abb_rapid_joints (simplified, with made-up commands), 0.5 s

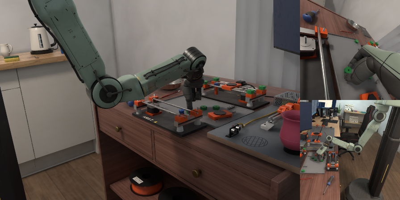R joints 8 15 91 30 -85 -54, 625 41 23, 0 0 -100, 66 75 0, 12, tips 19 33 149, 21 76 150, 8 52 81, -13 49 72. Torso joints 605. Base. Camera -92 -809 412, 50 81 -30, 84 -54 -6
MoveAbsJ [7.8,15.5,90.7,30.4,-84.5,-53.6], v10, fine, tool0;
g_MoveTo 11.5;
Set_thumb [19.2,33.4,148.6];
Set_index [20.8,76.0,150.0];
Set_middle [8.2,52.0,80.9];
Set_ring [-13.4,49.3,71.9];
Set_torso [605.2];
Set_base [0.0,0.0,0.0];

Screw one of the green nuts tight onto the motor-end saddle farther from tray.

MoveAbsJ [7.5,16.7,97.3,30.4,-91.4,-49.9], v100, fine, tool0;
g_MoveTo 0.0;
Set_thumb [21.0,46.5,145.5];
Set_index [22.7,63.2,146.1];
Set_middle [8.3,52.8,76.0];
Set_ring [-13.4,50.5,68.3];
